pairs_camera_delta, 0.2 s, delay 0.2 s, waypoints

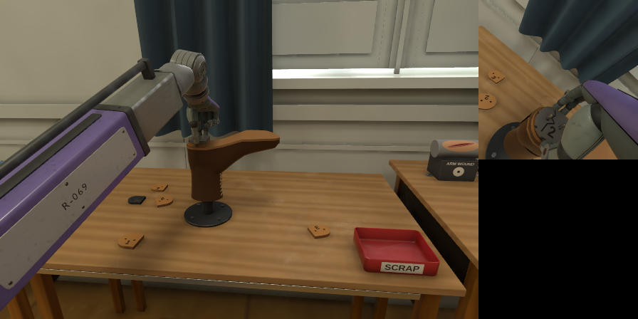R -111 -64 902, 2 93 36, 14 -36 92, 52, tips 16 13 122, 24 80 123, 6 80 123, -8 31 79, -18 32 70. Camera 513, -2 -93 -36

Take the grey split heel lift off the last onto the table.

position x=+0 y=+0 z=+0 rotation rx=+0.3 ry=-0.7 rz=-0.2 grip=-16 thumb thumb_x=+1 thumb_y=+13 thumb_z=-2 index index_x=-1 index_y=-9 index_z=-1 middle middle_x=+0 middle_y=-9 middle_z=-2 ring ring_x=+0 ring_y=-2 ring_z=-6 little little_x=+2 little_y=-1 little_z=-5
